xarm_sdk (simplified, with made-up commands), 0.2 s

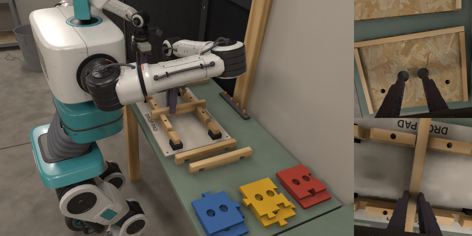R 349 -39 48, 0 0 -100, -11 -99 0, 19. L 376 300 33, 0 0 -100, -6 -100 0, 37. Base. Camera -125 -842 707, 42 68 -60, 87 -50 5
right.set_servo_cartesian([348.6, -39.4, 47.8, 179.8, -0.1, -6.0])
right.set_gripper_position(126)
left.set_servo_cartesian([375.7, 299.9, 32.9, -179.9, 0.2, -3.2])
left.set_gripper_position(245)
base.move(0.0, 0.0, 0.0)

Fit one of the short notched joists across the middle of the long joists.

right.set_servo_cartesian([348.5, -39.4, 38.1, 179.8, -0.2, -6.0])
right.set_gripper_position(0)
left.set_servo_cartesian([375.7, 299.8, 32.8, -179.9, 0.2, -3.2])
base.move(0.1, 0.0, 0.0)
